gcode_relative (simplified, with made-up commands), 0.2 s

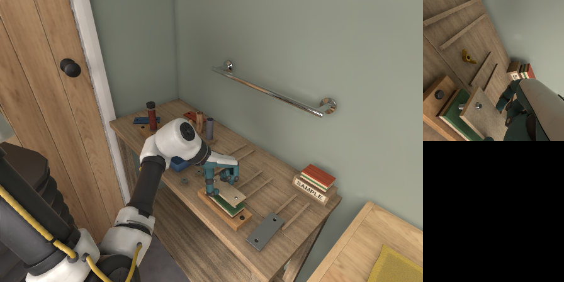R 353 -459 73, -23 -37 -90, 87 -49 -2, 26, tips 17 19 107, 16 76 108, 6 45 64, -10 43 57, -22 42 51. Base. Camera -97 -553 572, 77 24 -59, 33 -94 4

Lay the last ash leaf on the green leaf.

G91 G1 X-0.8 Y0.5 Z-16.1 A0.0 B0.0 C0.0 S11.4
